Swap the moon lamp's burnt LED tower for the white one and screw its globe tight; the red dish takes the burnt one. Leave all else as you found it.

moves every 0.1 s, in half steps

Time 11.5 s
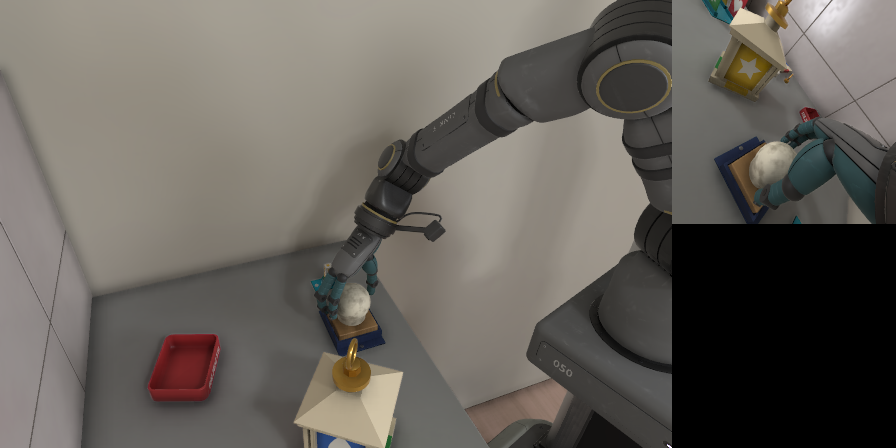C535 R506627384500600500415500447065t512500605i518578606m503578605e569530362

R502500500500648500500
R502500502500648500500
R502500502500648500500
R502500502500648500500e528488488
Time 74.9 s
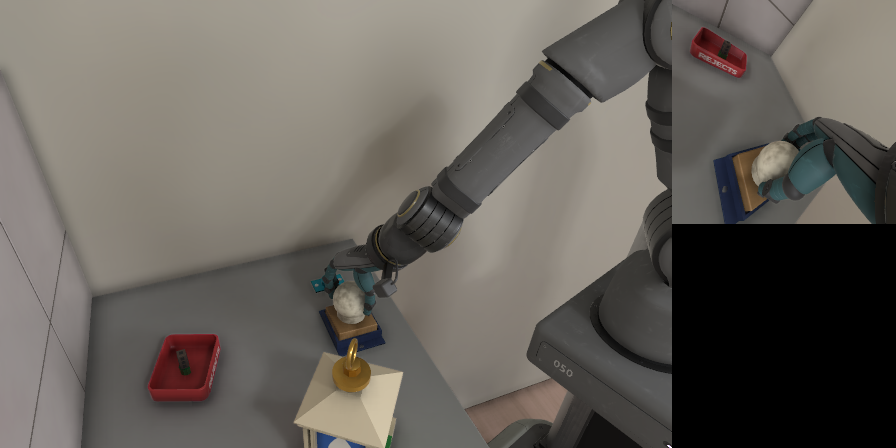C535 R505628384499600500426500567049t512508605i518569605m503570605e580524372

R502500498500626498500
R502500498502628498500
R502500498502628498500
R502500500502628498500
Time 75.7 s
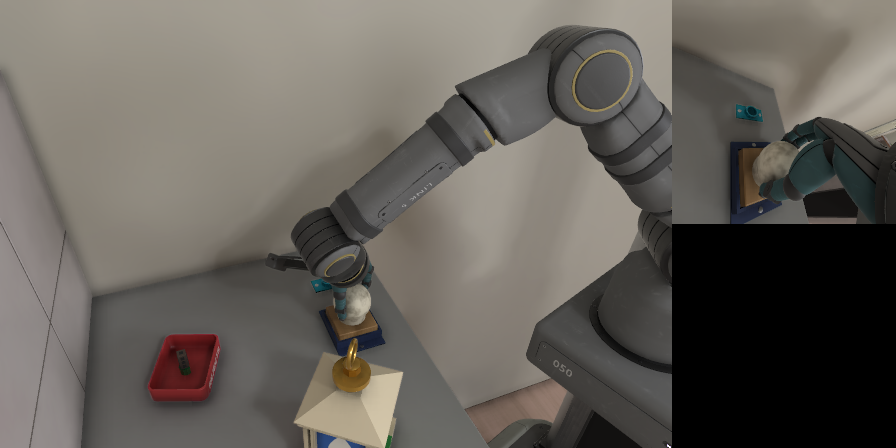C535 R506628385499600500549501587049t511508605i518569605m503570605e560538371

R502500500500564498500
R502500498500538498500
hold
hold
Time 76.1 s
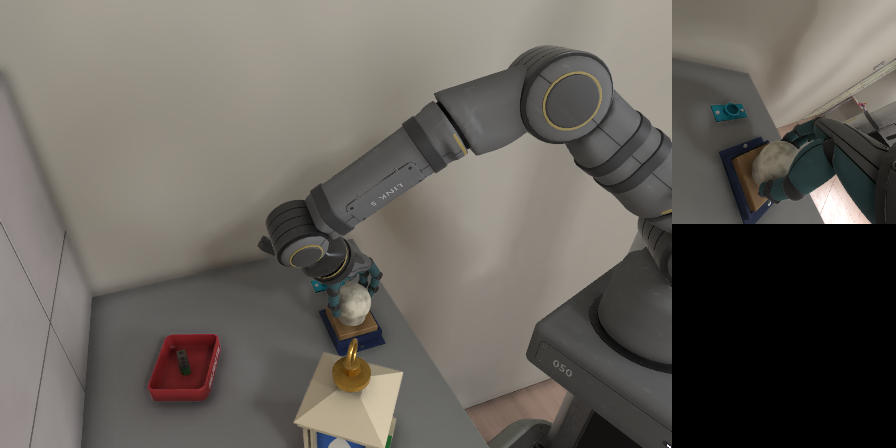C535 R506628384500600500571500570049t512508605i518569605m503570605e557542372

R500500500
hold
Rt501520498i499488499m501492499
R500498500t501510500i499494500m501496500
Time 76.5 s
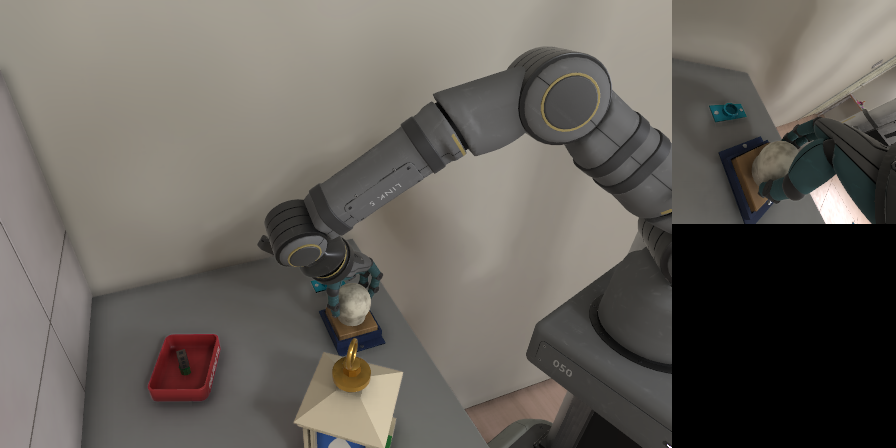C535 R506628384500600500572500570049t512508605i518569605m503570605e556542372

R500496500t500499500i500501500m499500500
R500496500500498500500m500501500
R500496500500496500500t500499500i500502500m500502500
R500498500500486500500t500499500i500502500m500502500
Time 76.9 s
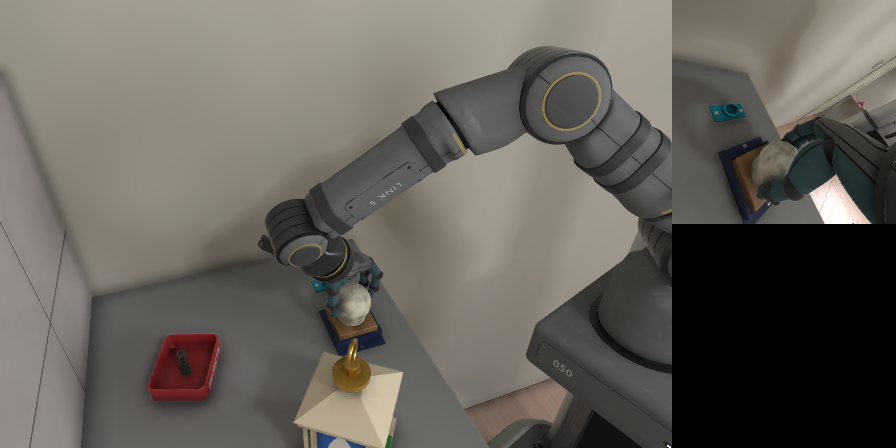C535 R506628385500600500571500570053t512506605i518571606m503571606e557542372

R500498498500474500500t500497500i500503500m500503500
R500498498500452500500t500494500i500507500m500506500
R500498498500428500500
R500498498500404500500t500497500
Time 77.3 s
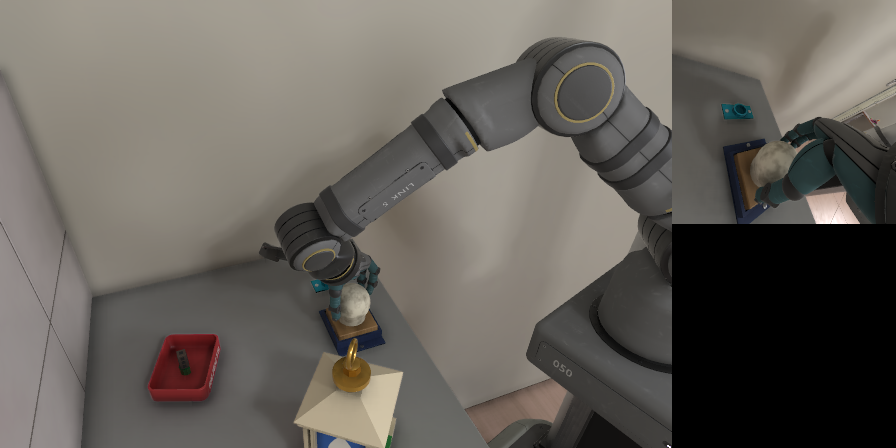C535 R506627384500600500555500583063t512501605i518577606m503577606e559539371

R500498498500382500500i499501500
R500500498500366500500
R500500498500356500500
R501500496500354500500
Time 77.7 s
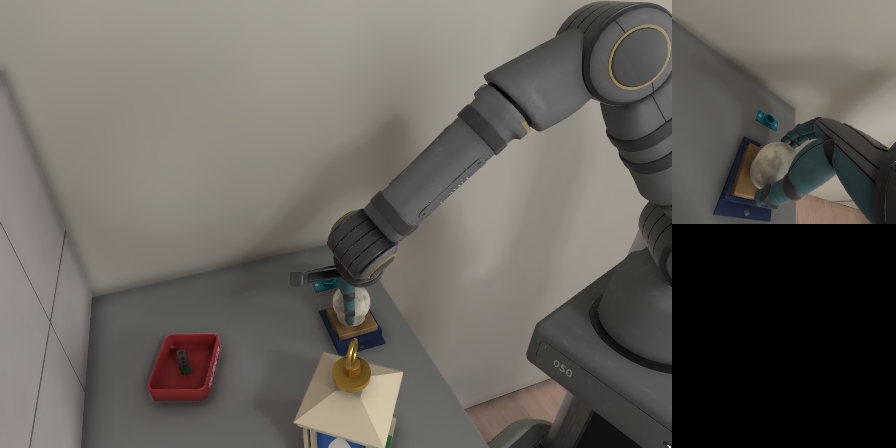C535 R505627385500600500493500600065t512500605i518578606m503578606e569530371

R503500495500352500500
R503500495500352500500
R503500495500352500500
R503500495500362500500e547482524
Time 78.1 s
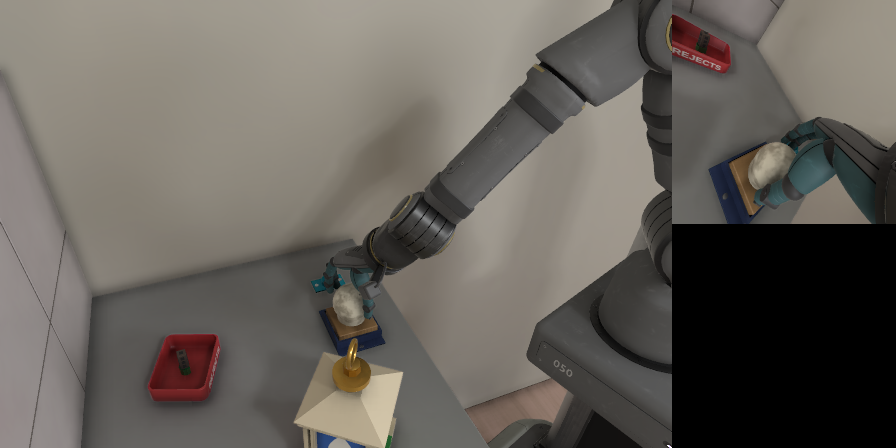C535 R505627385499600501424499566065t512500605i517578606m503578606e581523372

R505500495500374498500e534494549
R507502497499386496500
R508502498499384496500e521516600
R502500500498374498500e512528606
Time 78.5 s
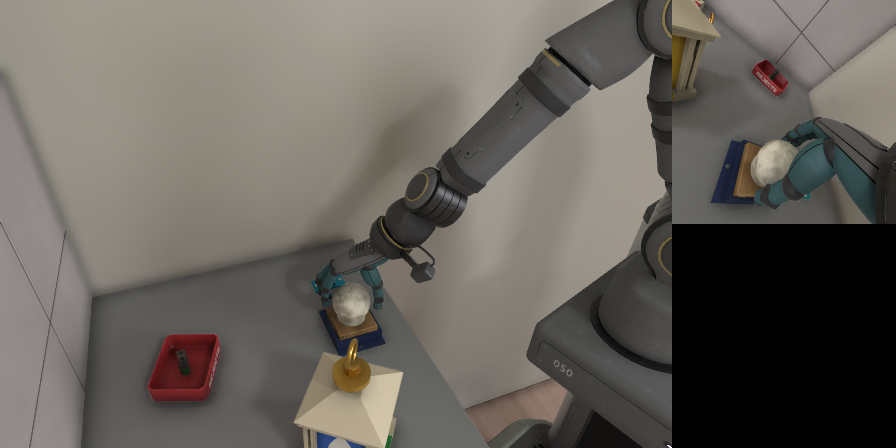C535 R506628384501600501400501506065t512500605i517578606m503578606e585523380

R500496502498364500500
R499496504498358500500
R499496506498354500500
R499498506498354500500
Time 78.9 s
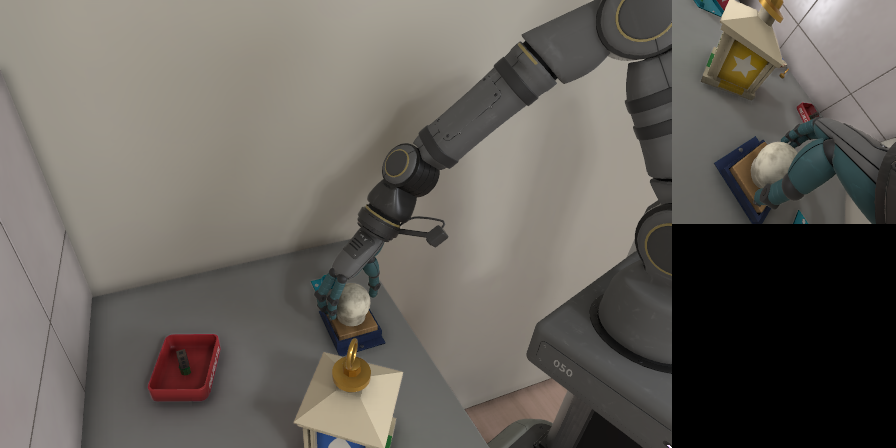C535 R506627383500600501422500437065t512500605i517578606m503578606e583529394

R501500506498354500500
R503502506500354498500
R503502504500362498500
R503502504502376498500
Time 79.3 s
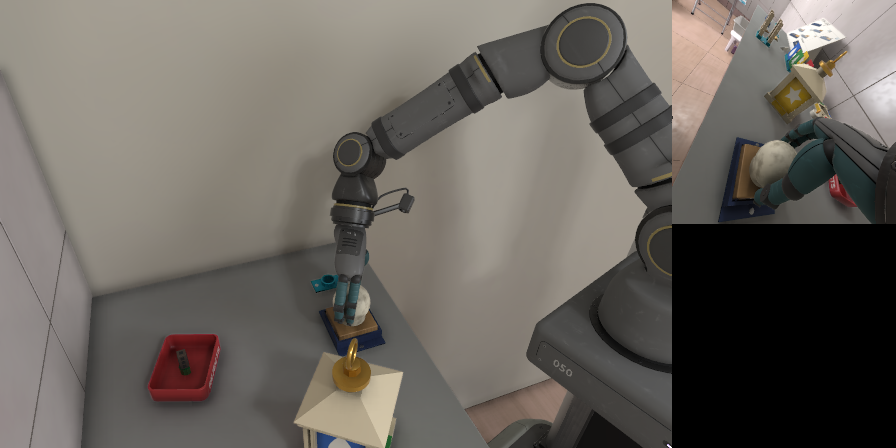C535 R506627384499600500488500401065t512500605i517578606m503578606e573540401

R500502502500398498500
R500500502500420498500
R500500500500446498500
hold
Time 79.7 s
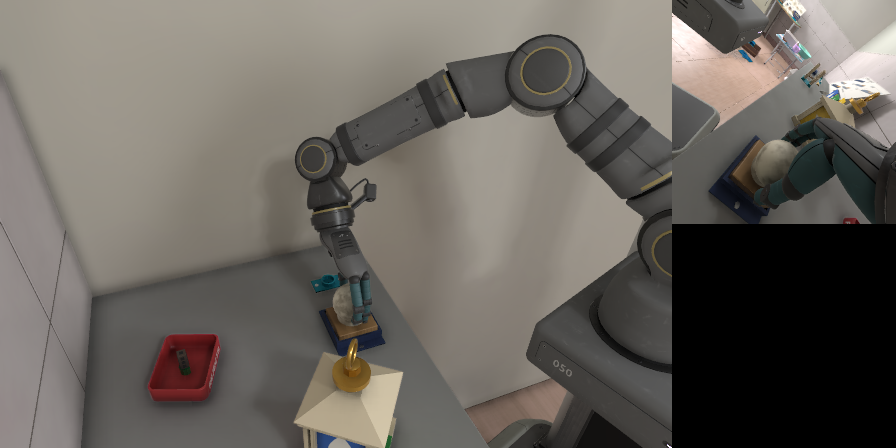C535 R506627385500600500536500407065t512500605i517578606m503578606e565548401

hold
hold
hold
hold
Rt500503500i500498500m500496500
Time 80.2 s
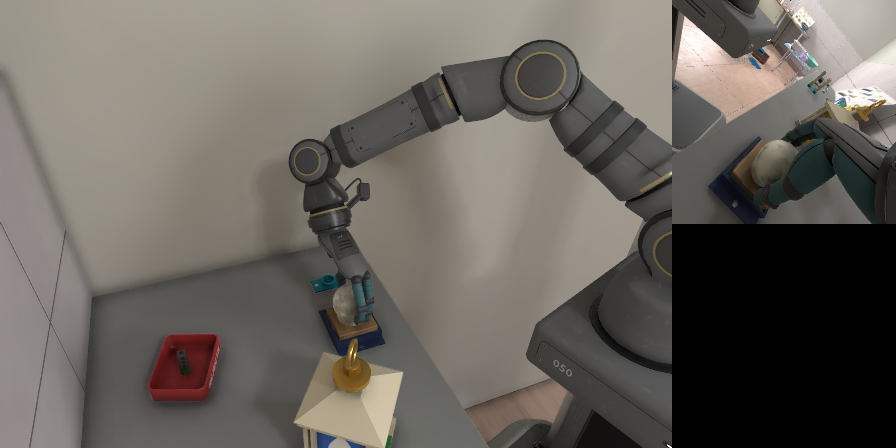C535 R506627385500600500541500409065t512500605i517578606m503578606e564549401

R500502498500502500500t500508500i500492500m500491500
Rt500511500i500490500m500490500
Rt501507500i500497500m500498499
R500500500t501517499i500491500m501496499
R500500500500504500500t502529495i500484498m501492498
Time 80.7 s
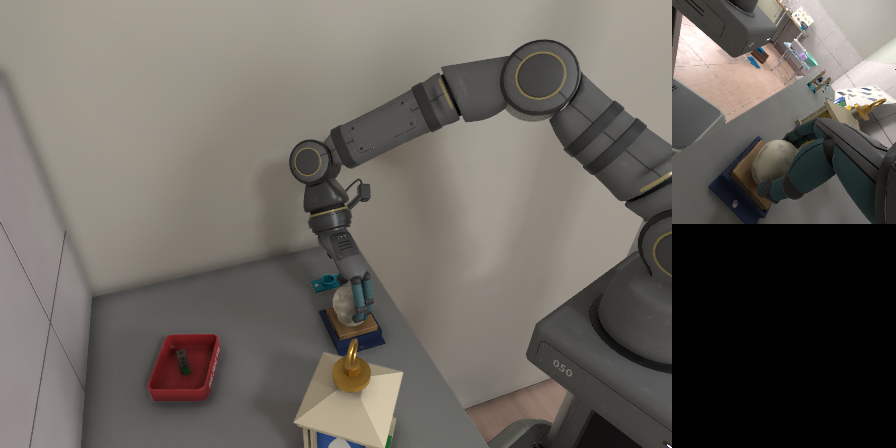C535 R506628385500600500540500408051t513508605i518571606m503572605e564549401

R500500500500518500500t502531493i500481497m501489498
R500500498500536500500t502532492i499478496m500486497
R500500498500566500500i499478496m500485497
R500500498500592500500
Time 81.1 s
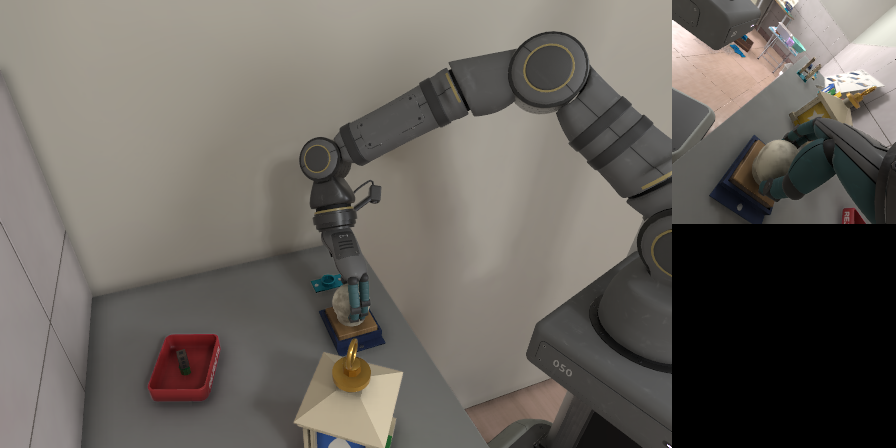C535 R506628384500600500520500402048t513509605i518570605m503571605e566547401

R500500498500612500500t502529493i499481497m501487498
R500500498500622500500t502525495i499484498m501490499
R500500498500626500500t501520497i499488499m500492499
R500500500500628500500t501517498i499490499m500493499
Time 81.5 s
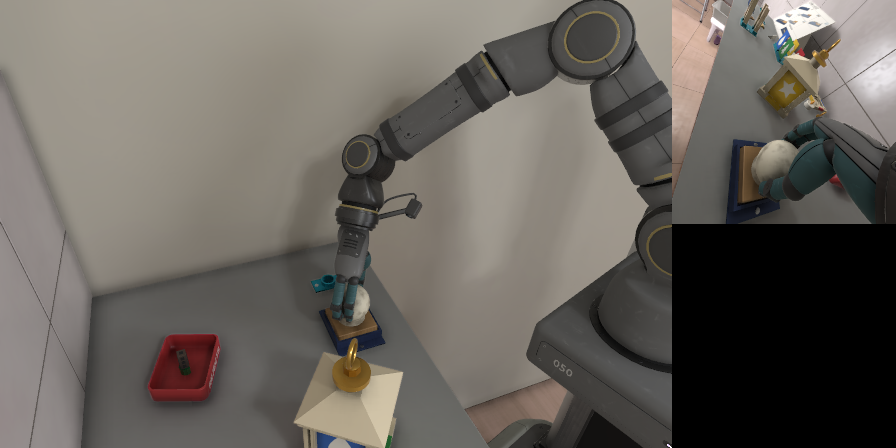C535 R506628384500600500458500409049t513508605i518570605m503570605e576537400

R500500500500630500500t501514498i499492499m500494499
R500500500500630500500t501513499i499493499
R500500500500630500500t501515498i499492499m500493499
R500500502502630500500t502521497i499488499m500491499
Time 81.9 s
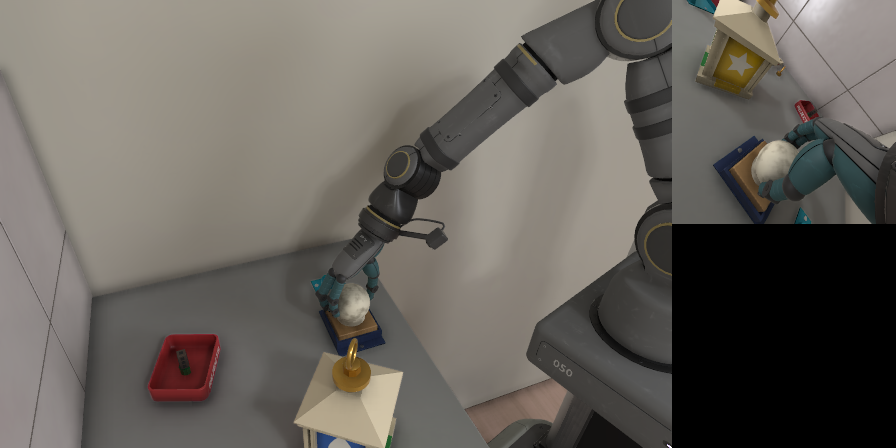C535 R506628384500600499410500456050t512508604i518570605m503570605e584528393

R500502502502630500500t502526495i499485498m501490498
R498500502502630502500t502527495i499484498e495470409
R496498503500628502500
R498498502500628502500t502525496i500485498
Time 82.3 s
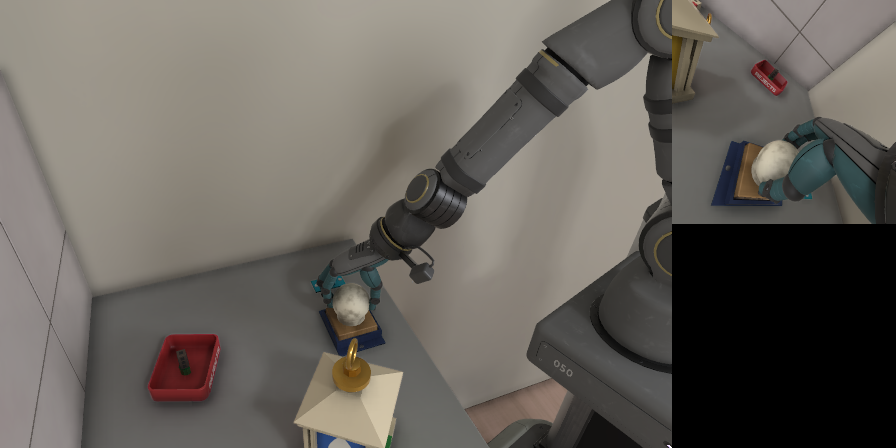C535 R506628384499600499403500523049t512508604i518569605m503570605e585523381

R498500502500628500500t502524497i500487499
R502500500502630498500t502522497i499488499m500492499e456516482
R502500500502630498500t502520498i499490499
R502502500502630498500t501518498i499491499m500493499
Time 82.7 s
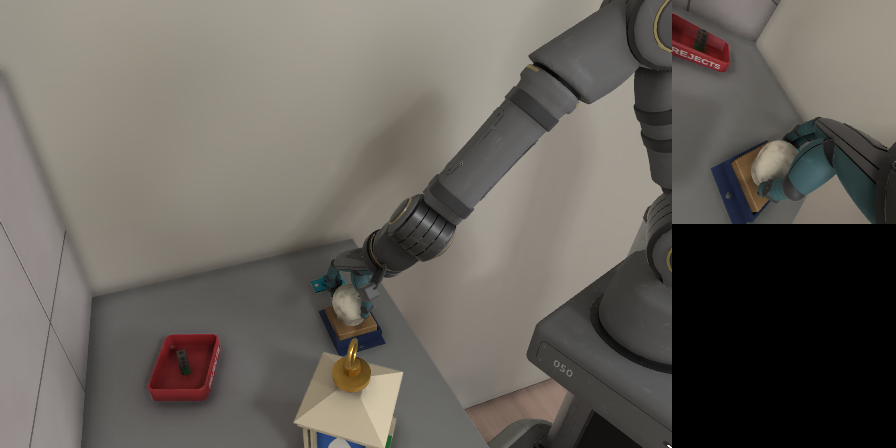C535 R505628384499600499439500579049t513508605i518569605m503570605e579525376

R502502500502630498500
R502502500500628498500t501520497i499490499
R502502500500626498500t501523497i499488499m500492499
R502502500502622500500t502524496i499487498e431560509
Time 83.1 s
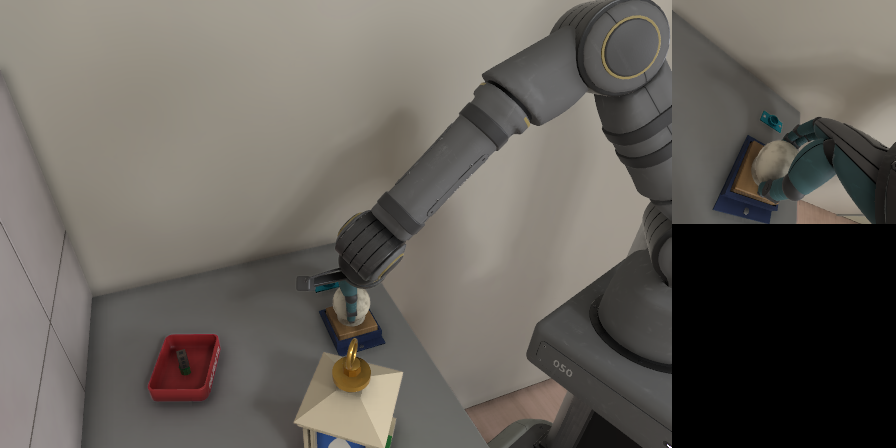C535 R505628384499600499503501600049t513508604i518569605m503570605e568532376

R502502498502606498500t502525496m500491498
R502500498502586498500
R502500500500570498500t503524496
R502500500500558500500
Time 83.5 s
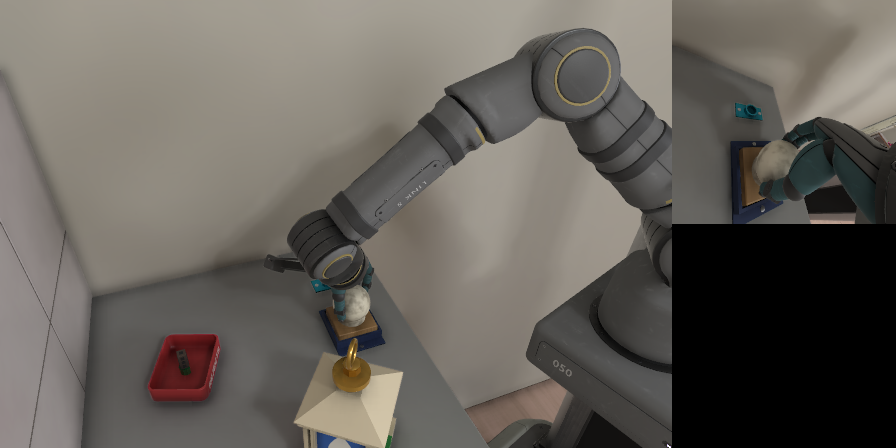C535 R505628384500600500548500588049t512508604i518570605m503570605e560539377

R502500500500548500500t504522497i499487499
R502500500500538500500
Rt507521497i498488499
R504500497500514500500t509520498i497489499m500491499
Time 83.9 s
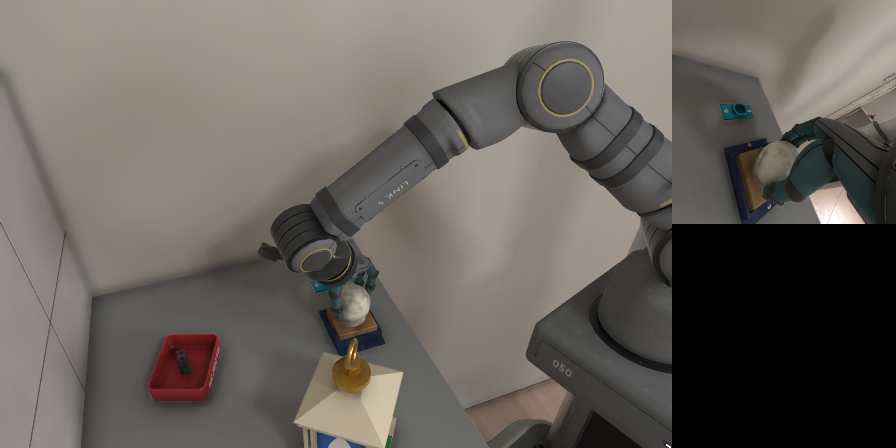C535 R505629385500600500563500578049t507509604i520569605m504571605e557543377

Rt511519498i497490499
Rt512518498i496491499m499491499
Rt513518498
Rt513518498
Rt509514499i498493499m499493499
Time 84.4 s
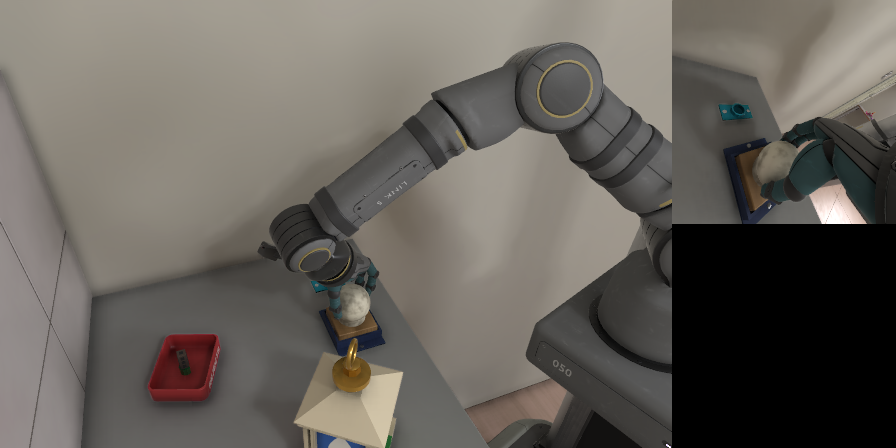C535 R505628385500600500564500577049t510508604i520569605m504571605e557543377

R504500497500500500500t502505500i499497500m500498500
Rt498500500i500501500m500501500
Rt498499500i500501500m500502500
Rt498498500i500502500m500502500
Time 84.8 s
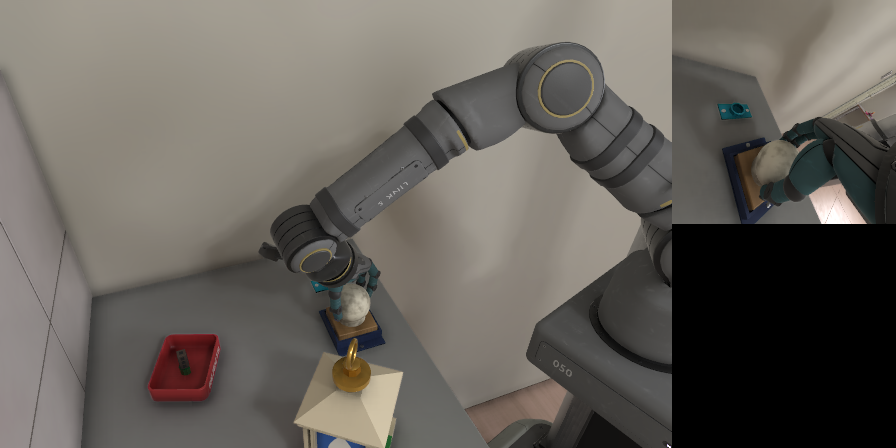C535 R506629384500600500564500577053t510506604i521571605m504573605e557543377

Rt499498500i500502500m500503500
R500498500t499494500i499506500m500505500
R500490500t502490500i498511500m500510500
R500476500500502500500t503491500
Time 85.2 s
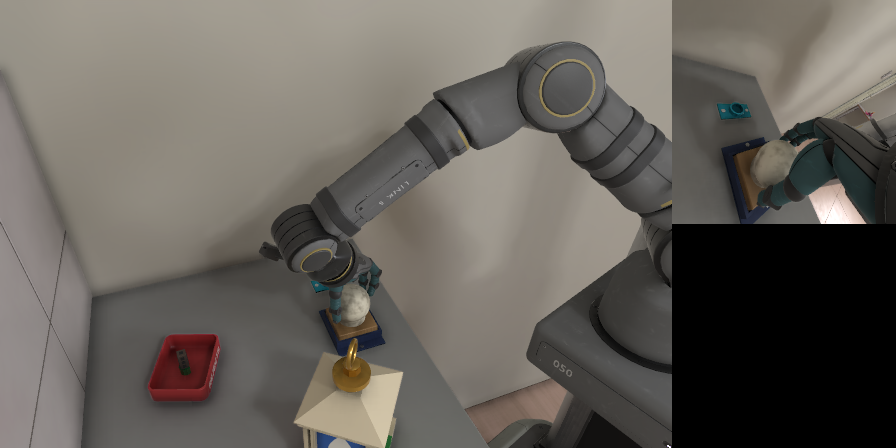C535 R506628384500600500564500577068t509499604i519579606m504580606e557543377

R500456500i498506500
R500436500500496500500t502498500m499502500
R504422499500480500500
R510416498500460500500t501500500
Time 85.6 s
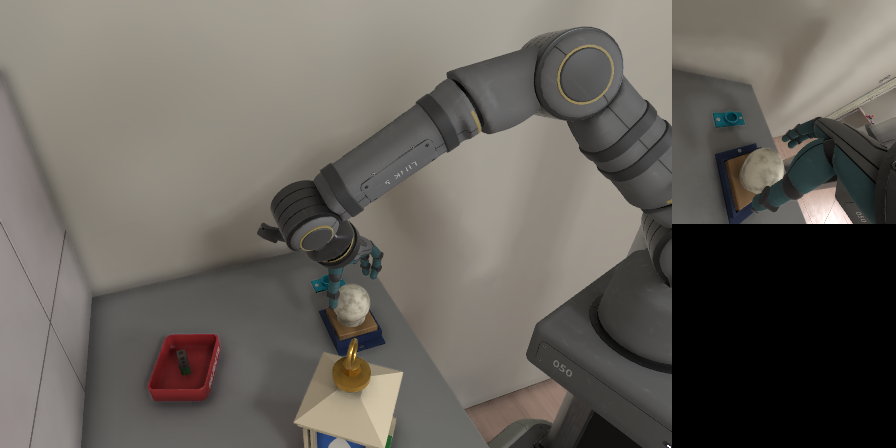C535 R506619384500600500561500579075t512495604i518583606m503583606e560539377

R527420495500446500500
R545430491500438500500
R559444487500438500500
R563458488500444498500
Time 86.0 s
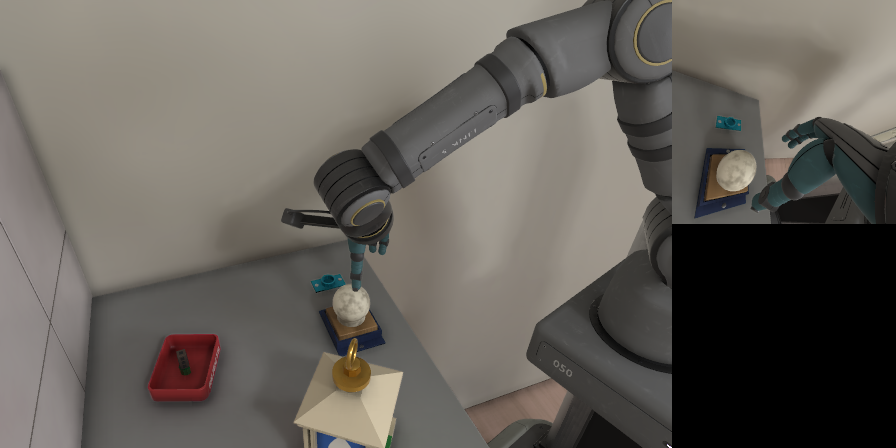C535 R512608383499600500533501594075t512496604i518583606m503583606e573528375

R555470489502458498500
R541480492502472498500
R526488495
hold
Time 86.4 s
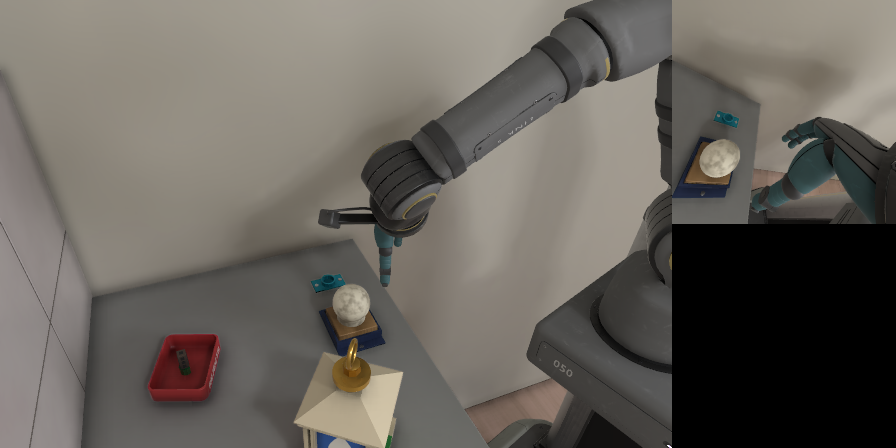C535 R519605382500600500518500598075t512496604i518583606m503583606e584522371

hold
hold
hold
hold
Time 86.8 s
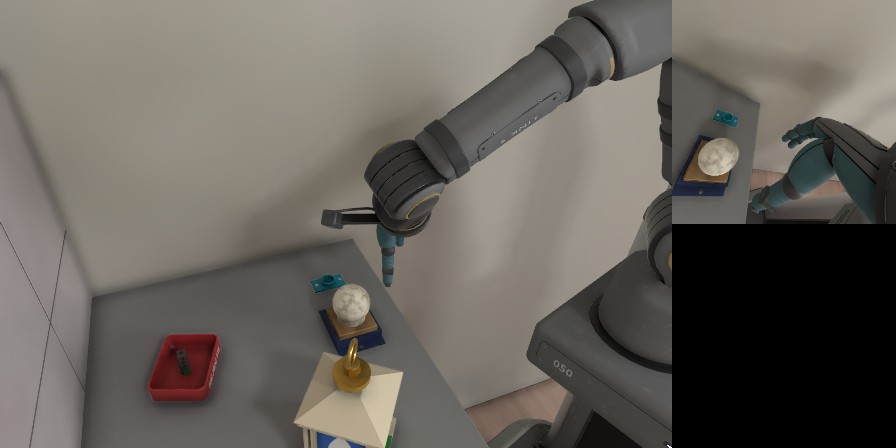C535 R519605382500600500518500598075t512496604i518583606m503583606e585522371

hold
hold
hold
hold
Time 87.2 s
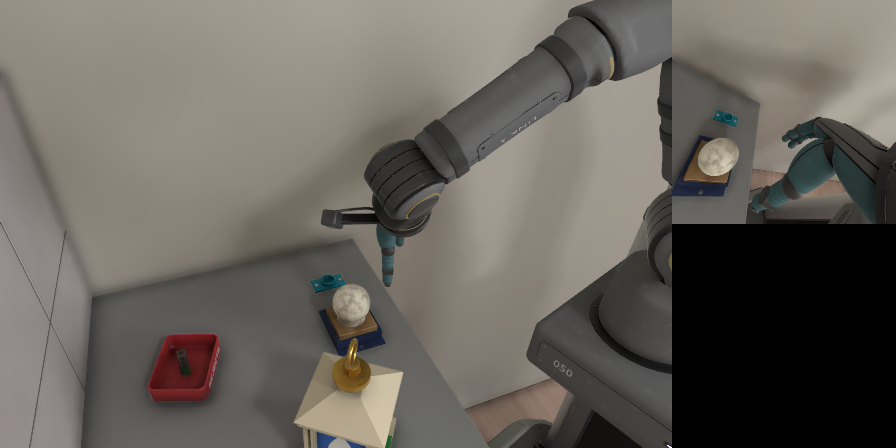C535 R519605382500600500518500598075t512496604i518583606m503583606e585522371

done
